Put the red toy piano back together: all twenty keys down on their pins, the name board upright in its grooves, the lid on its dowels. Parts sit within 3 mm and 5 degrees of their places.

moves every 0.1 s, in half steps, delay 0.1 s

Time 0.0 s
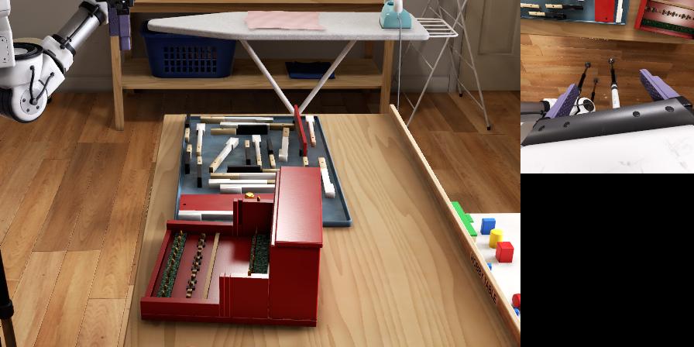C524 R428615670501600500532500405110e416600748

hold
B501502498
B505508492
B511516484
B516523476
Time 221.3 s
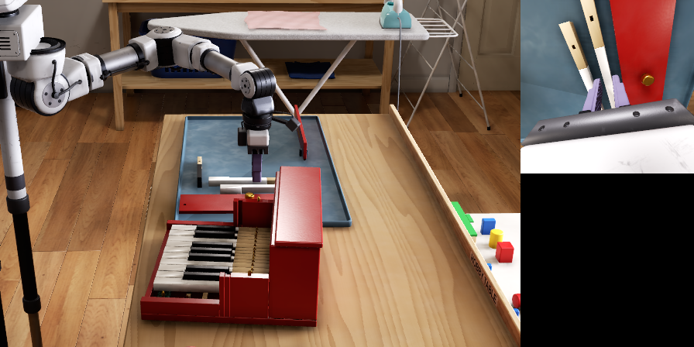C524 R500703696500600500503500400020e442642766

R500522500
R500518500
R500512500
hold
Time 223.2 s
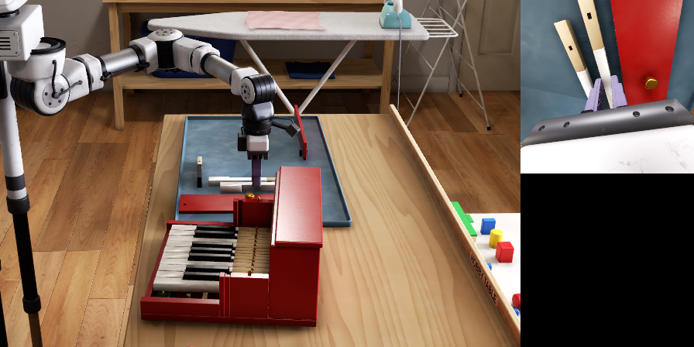C524 R500705696500600500503500400016e442643766

R470434441
R460438424
R453442411500502500500
R452446409500504500500
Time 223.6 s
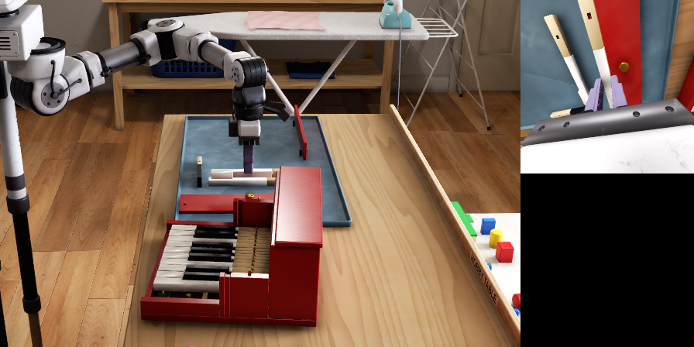C524 R494692685501600500504500400016e445635761

R452448409
R452448409500502500500
R453450407500504500500
R454454403
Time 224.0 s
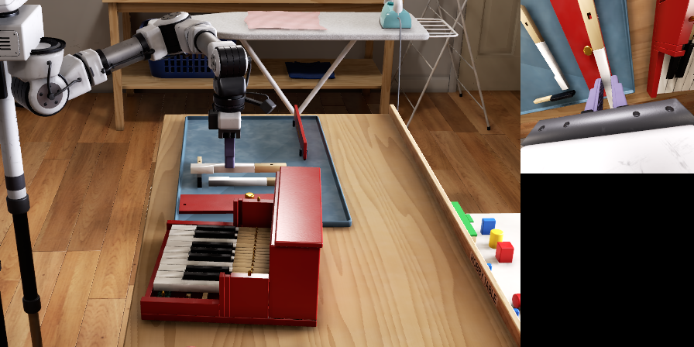C524 R484681666501600500502500400016e451628750

R454462401500504500500
R455470397
R458480394500504500500
R461490392
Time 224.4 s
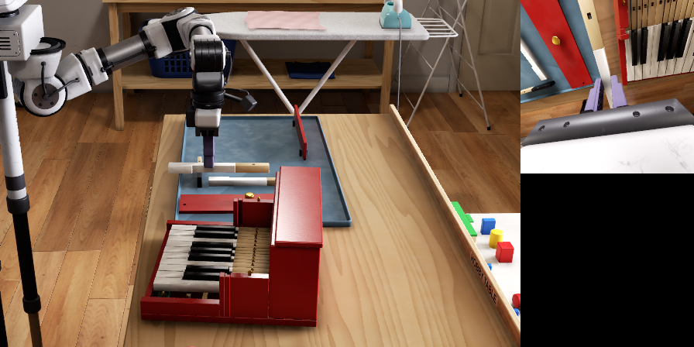C524 R474672645501600501499501400016e456622733

R463502391498504499500
R466512390498504499500
R470522391
R475532393500502500500
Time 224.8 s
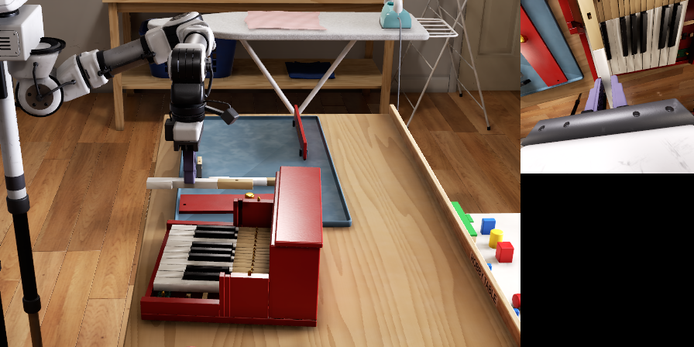C524 R466672622501600501496501400016e460621712

R479540396500504500500
R481546396
R487550396
R493552398
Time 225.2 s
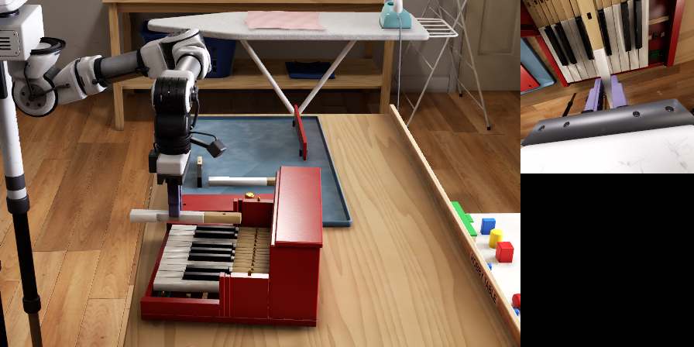C524 R461680600501600501494501400016e460625690

R512552403
R530550413
R551544434
R561534457
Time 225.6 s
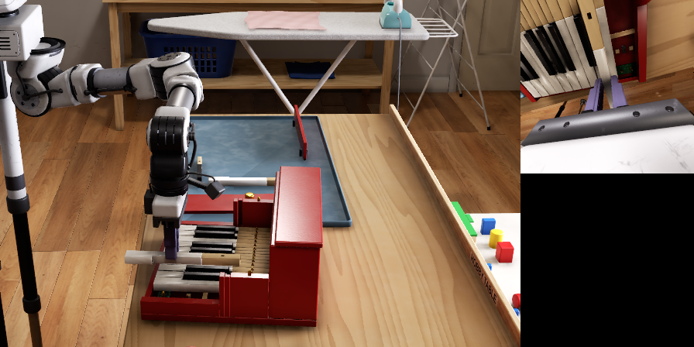C524 R462690579501600501494501400016e456633669

R556520481
R539510495
R521502500
hold
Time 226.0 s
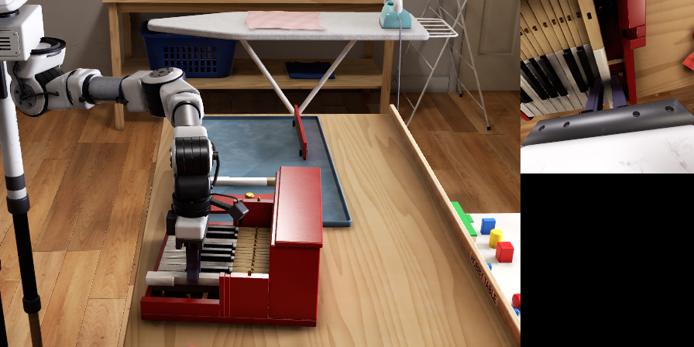C524 R472695573501600501494501400016e453638661

hold
hold
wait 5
R500502500
R502506499
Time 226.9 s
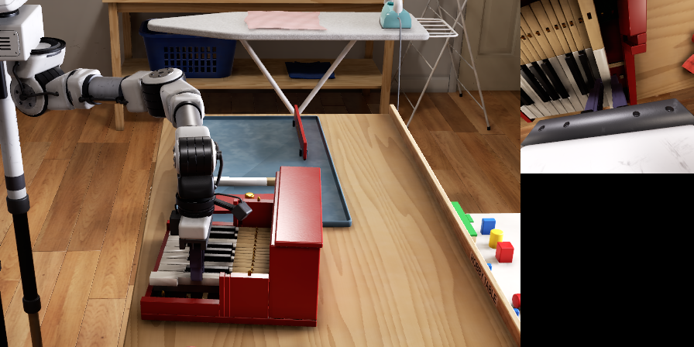C524 R473695573501600501494501400016e453638661

R504510499
R502512501
R500512500
R500512500
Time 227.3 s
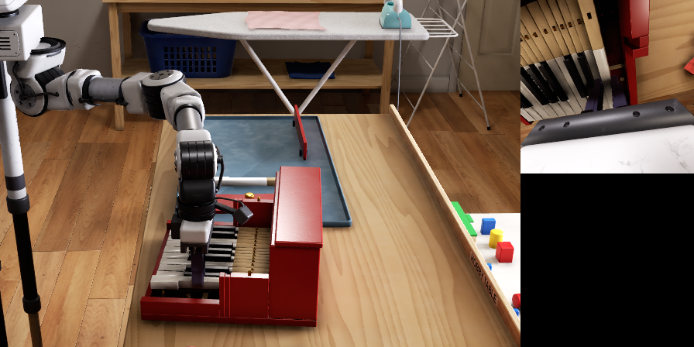C524 R474697573501600501494501400016e453639661

R500512500
R500512500
R500512500
R500512500
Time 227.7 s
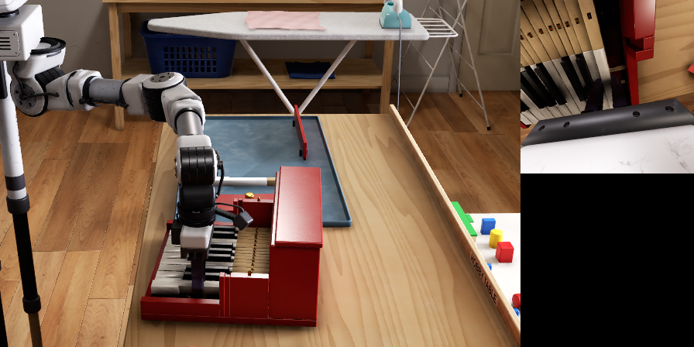C524 R474700573501600501494501400016e453640661

R500508500
R500504500
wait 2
R500500500500500500510
R500500500500500500508
hold
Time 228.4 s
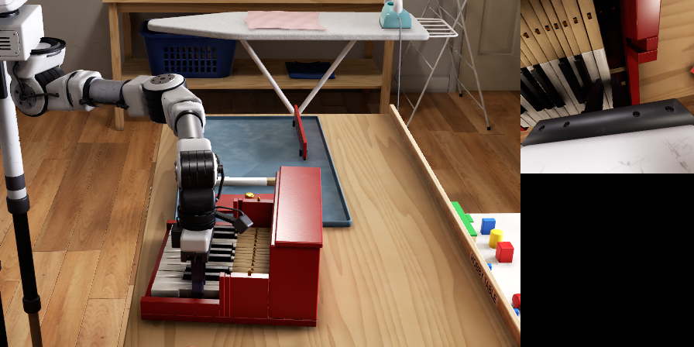C524 R474702573501600501494501400016e453641661

hold
hold
hold
R500494500
R500482500
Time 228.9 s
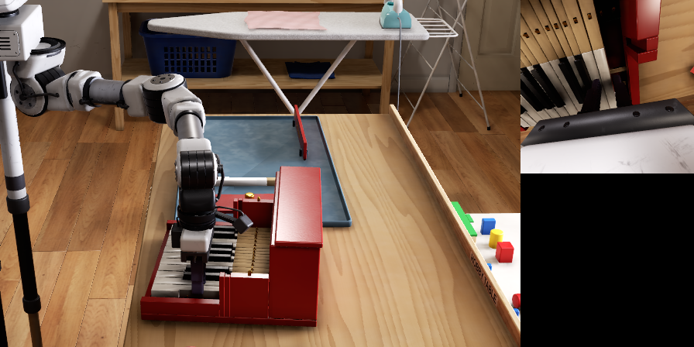C524 R474702573501600501494501400024e453641661

R500468508
R500458523
R498462548500500500497
R498476579
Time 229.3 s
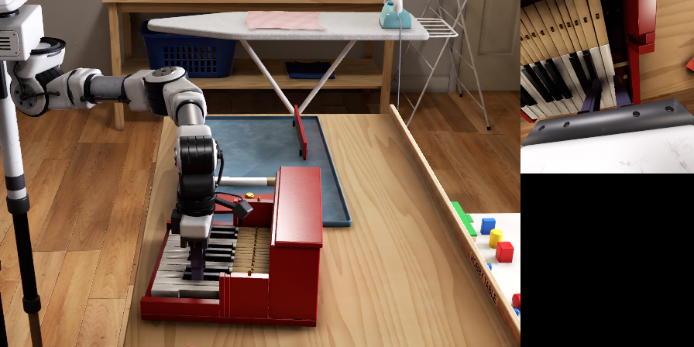C524 R474695576501600500494500400024e454638664

R495490601
R494500613499498502500
R493504615499496502500
R495506615
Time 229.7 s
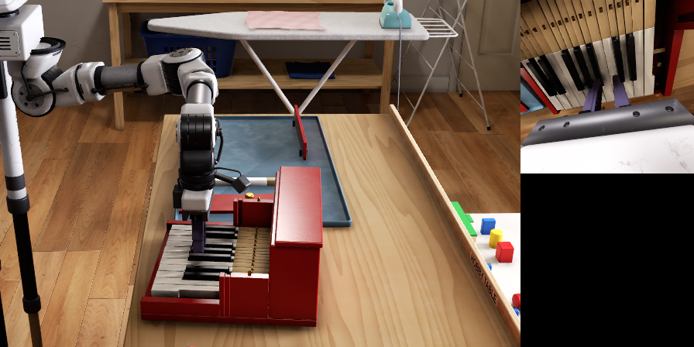C524 R473693598501600500495500400021e461633685

R497506616502496501500
R499508616
R503508616501496502500
R508506615501496502500
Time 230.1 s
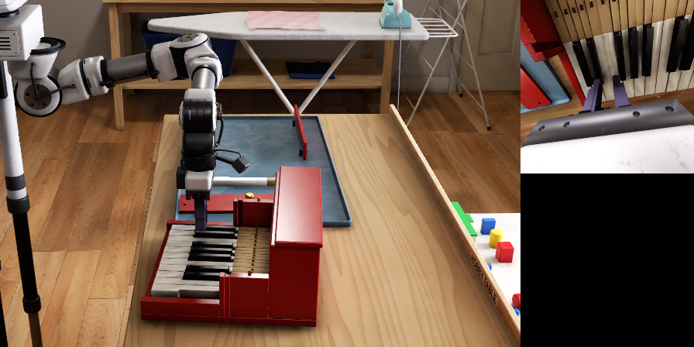C524 R472694622502600500497500400021e463631709

R512506616499496502500
R514506615500496500500
R518506614502496501500
R521506613501496502500
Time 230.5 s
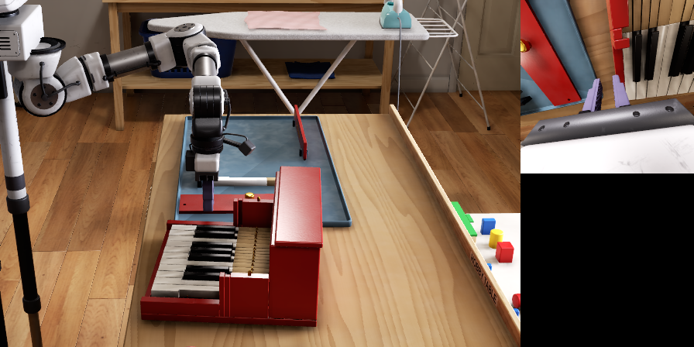C524 R475695646501600500500500400021e459631733

R525506612
R530506611500498500500
R532506610500498500500
R534506610500498500500
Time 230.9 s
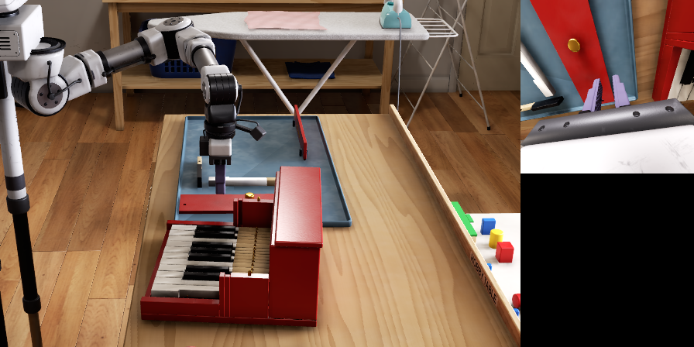C524 R481697669500600500502500400021e450632753

R536506611
R536508611
R532510603
R530512590
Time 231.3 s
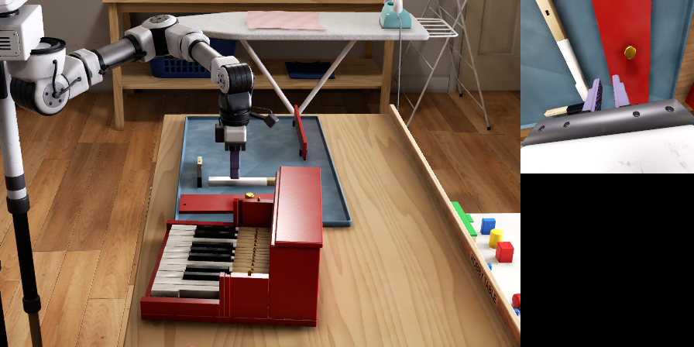C524 R488698692500600499503499400021e440635767

R523514569
R514516544
R506514521
R502506507
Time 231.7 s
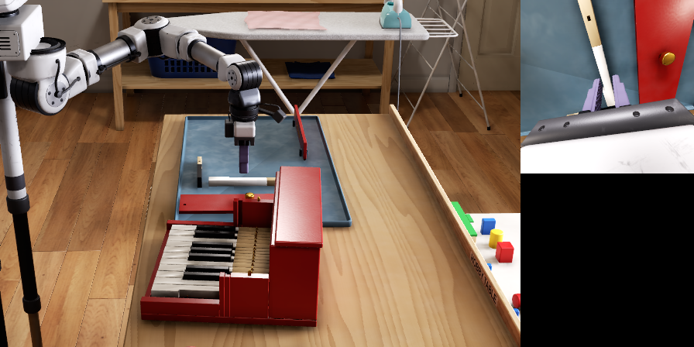C524 R492701705500600500503500400021e433637774

hold
R500500500
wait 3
R500508500
R501516502
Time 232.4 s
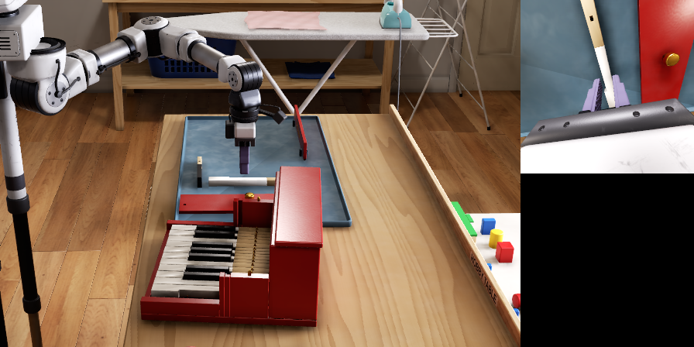C524 R493702706500600500503500400021e433637774

R501524502
R502526501
R500522500
R500512500
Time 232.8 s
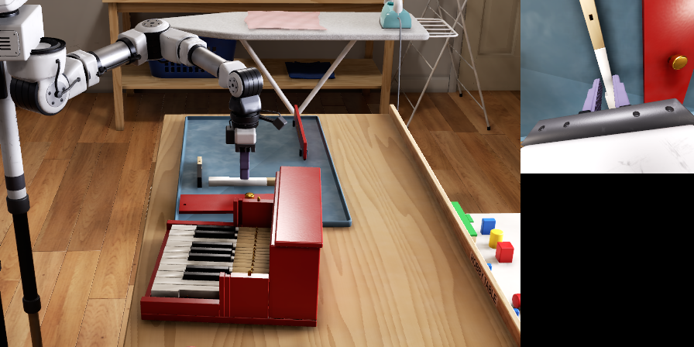C524 R493706706500600500503500400021e433640774

R500506500
R500502500
hold
R500500500500500500488
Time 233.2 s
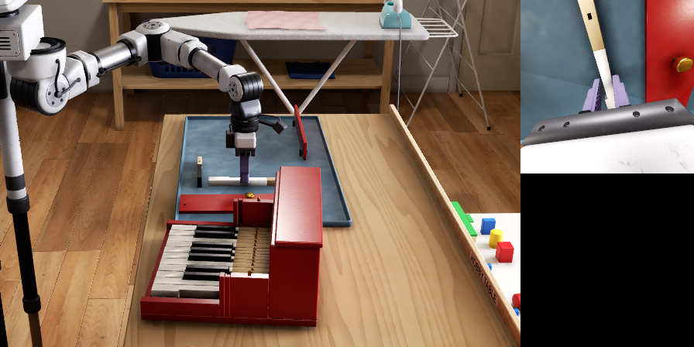C524 R493708706500600500503500400021e433640774

hold
hold
hold
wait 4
R500486500
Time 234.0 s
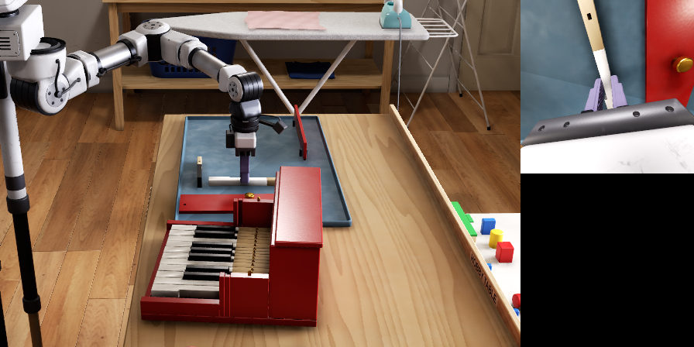C524 R493708706500600500503500400016e433640774

R499470498
R492452483
R484442464
R473438436
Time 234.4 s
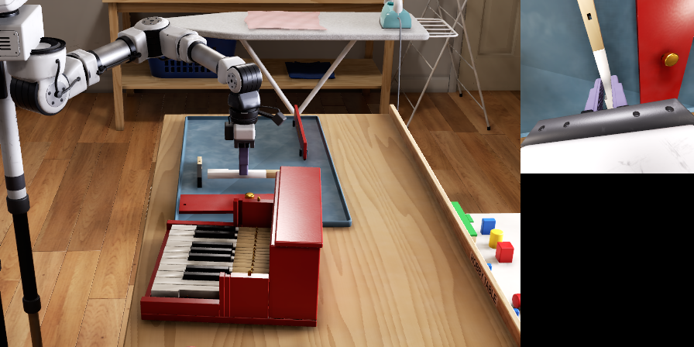C524 R492701704500600500503500400016e433638774

R466440419
R463444408
R461448405500502500500e534458448
R460450403
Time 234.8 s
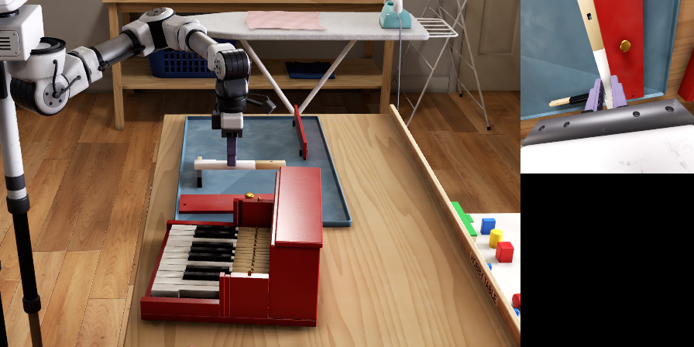C524 R484688687500600500503500400016e439630767

R458450402500504500500
R460452403
R462456401500504500500
R462462397e542490423
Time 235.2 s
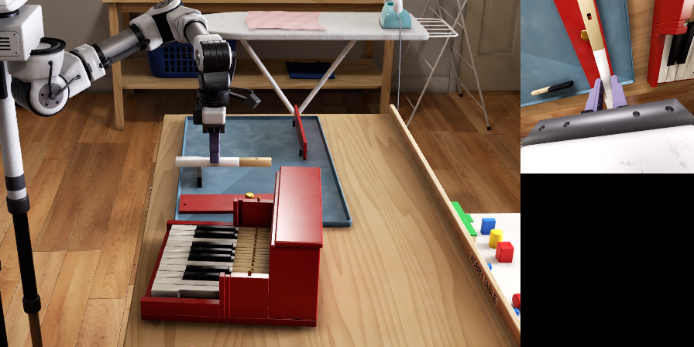C524 R476678666501600501501501400016e446622754

R462468395500504500500e546506416
R467476394e541504410
R470484391500504500500
R470492389
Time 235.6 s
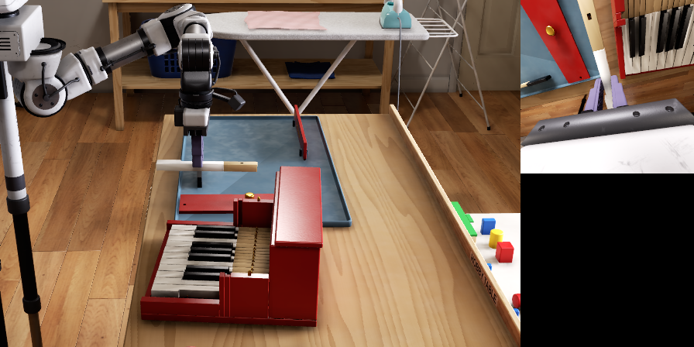C524 R468672644501600501499501400016e455621736

R473500388498504499500
R475510388
R479520389498502499500
R482530390500502500500
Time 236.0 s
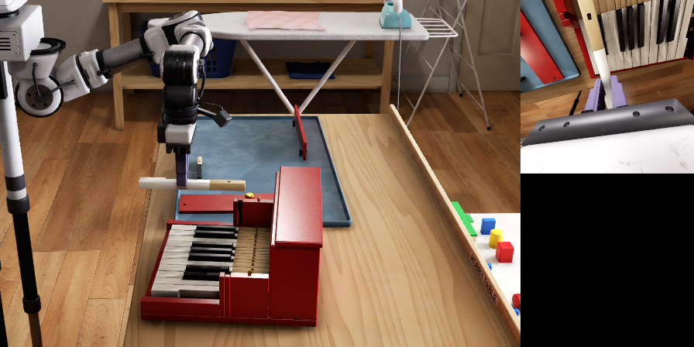C524 R462673621501600501496501400016e459620714

R484536391500502500500
R486542394
R489544395499502498500
R496546394
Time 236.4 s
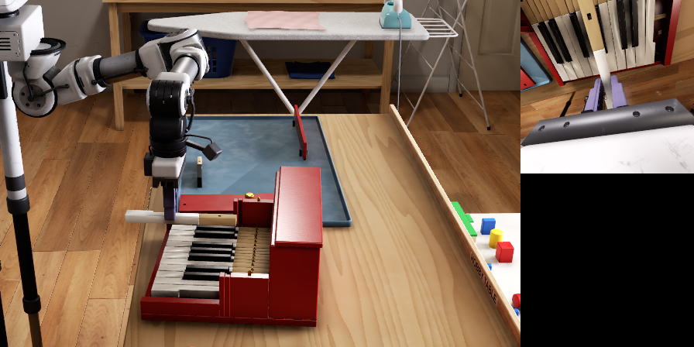C524 R459680598501600501495501400016e460624691

R503548397498502499500
R521548400
R540546408
R556538429
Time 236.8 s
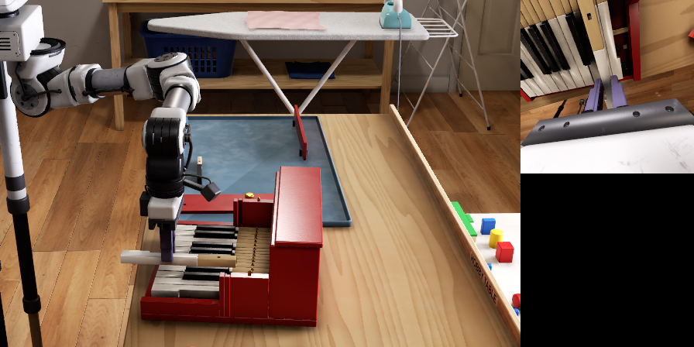C524 R461690576501600501494501400016e455631669

R562530454
R553518476
R536510490
R521504498
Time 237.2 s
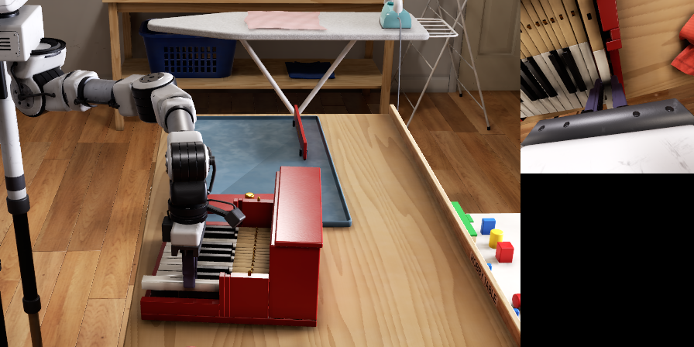C524 R471695567501600501494501400016e449638655

hold
hold
hold
hold
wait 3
